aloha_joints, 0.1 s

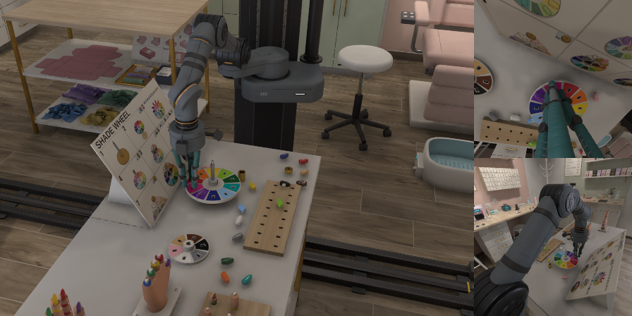R joints 61 -45 48 75 -18 66 5, 569 -264 71, 0 0 -100, -64 -77 0, 19. Torso joints 703. Base. Camera 1769 -139 985, -82 1 -57, 1 100 1
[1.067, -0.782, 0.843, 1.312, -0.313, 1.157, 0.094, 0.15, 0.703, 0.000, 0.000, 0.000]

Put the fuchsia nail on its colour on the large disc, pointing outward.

[1.069, -0.783, 0.843, 1.314, -0.311, 1.153, 0.093, 0.00, 0.703, 0.000, 0.000, 0.000]
